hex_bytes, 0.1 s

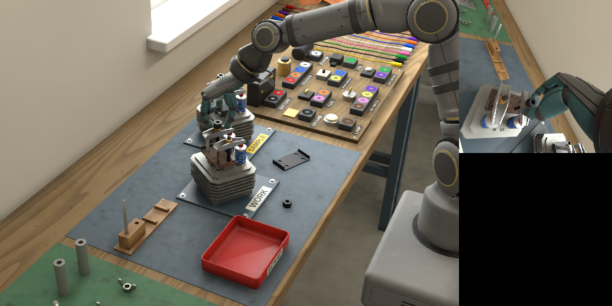R -12 731 1217, 1 100 0, -100 1 1, 14, tips 14 21 105, 13 57 105, 6 37 54. Base. Camera 887, 1 55 83, 100 -2 0

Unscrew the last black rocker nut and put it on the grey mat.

8008008007F0801A0DCE78008008008037E78098007FF80C800800800
